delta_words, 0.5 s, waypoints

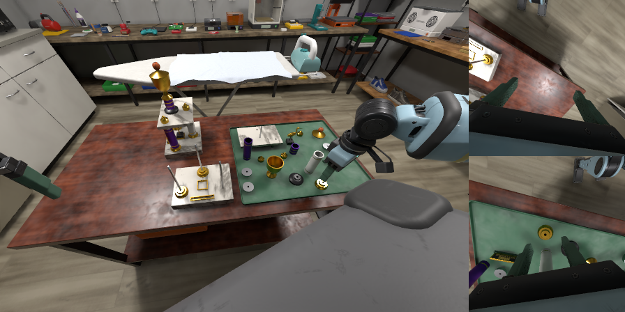R 311 418 289, 0 100 0, -83 0 -56, 57. L -385 258 110, 0 100 0, -90 0 -44, 110. Base. Head -26 49. Camera 504, 0 76 65, 100 0 0

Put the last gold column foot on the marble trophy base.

R right 5 down 70 tipaway 0 L right 0 tipaway 0 B500500500
